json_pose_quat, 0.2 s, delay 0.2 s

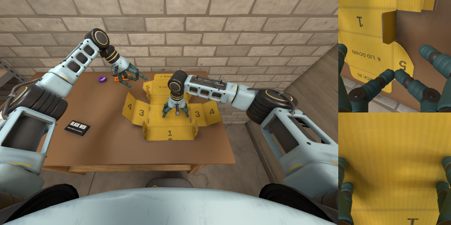R 479 -36 884, 0 0 -100, -2 100 0, 112, tips 19 -67 131, 19 66 131, -19 66 131, -19 -66 131. L 608 182 1004, 1 -45 -89, -2 89 -45, 87, tips 19 37 131, 19 -66 131, -19 -7 130, -19 7 130. Base. Head 0 55. Camera 123 2 1402, 57 0 -82, 0 -100 0
{"right": {"position": [0.479, -0.036, 0.884], "rotation": [0.002, -0.009, 1.000, -0.002], "gripper": 0.112, "thumb": [0.019, -0.067, 0.131], "index": [0.019, 0.066, 0.131], "middle": [-0.019, 0.066, 0.131], "ring": [-0.019, -0.066, 0.131]}, "left": {"position": [0.608, 0.182, 1.004], "rotation": [0.002, -0.008, 0.973, -0.233], "gripper": 0.087, "thumb": [0.019, 0.037, 0.131], "index": [0.019, -0.066, 0.131], "middle": [-0.019, -0.007, 0.130], "ring": [-0.019, 0.007, 0.130]}, "base": [0.000, 0.000, 0.000], "head": [-0.002, 0.963]}

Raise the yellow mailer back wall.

{"right": {"position": [0.479, -0.037, 0.873], "rotation": [-0.003, -0.013, 1.000, -0.002], "gripper": 0.101, "thumb": [0.019, -0.063, 0.133], "index": [0.019, 0.063, 0.133], "middle": [-0.019, 0.063, 0.132], "ring": [-0.019, -0.060, 0.133]}, "left": {"position": [0.610, 0.128, 0.974], "rotation": [-0.002, -0.009, 1.000, -0.026], "gripper": 0.086, "middle": [-0.019, -0.004, 0.129], "ring": [-0.019, 0.005, 0.130]}, "head": [-0.005, 0.962]}
